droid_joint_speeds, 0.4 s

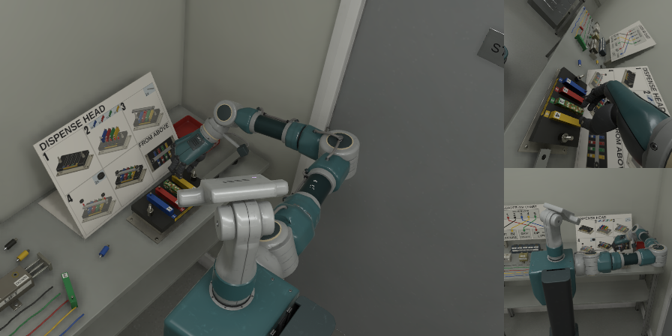R joints 67 90 -77 93 129 -58 -89, 465 -405 127, 26 -1 -97, 27 96 7, 19, tips 15 30 125, 24 64 125, 6 64 125, -10 40 66, -21 39 60. Torso joints 723. Base. Camera -190 478 1331, 31 -61 -73, -82 -56 12

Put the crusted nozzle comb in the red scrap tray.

[-0.07, -0.17, -0.01, -0.10, 0.05, -0.15, -0.38, 0.80, 0.000, 0.000, 0.000, 0.000, 0.000, 0.000, 0.000, 0.000, 0.000, 0.000, 0.000, 0.000, 0.000, 0.000, 0.000, 0.000, 0.000, 0.000, 0.000]
